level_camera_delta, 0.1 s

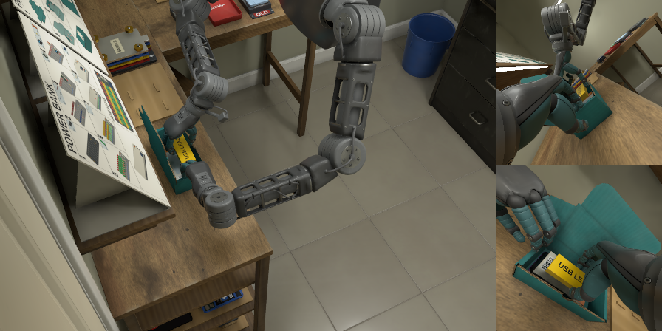R -192 1237 1008, -5 99 9, -89 0 -46, 38, tips 15 21 124, 24 75 125, 7 73 125, -10 43 55. L -144 1247 892, -33 85 41, 29 50 -81, 28, tips 15 -25 124, 21 -68 125, 4 -68 125, -13 -69 121. Base. Camera 2110, 0 80 60, 100 0 0

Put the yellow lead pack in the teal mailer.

R496521499500500500485t500507499i500498500m500494498r500500500 L502508501499500498497t500500500i500503499m500504500r500500500 B500500500
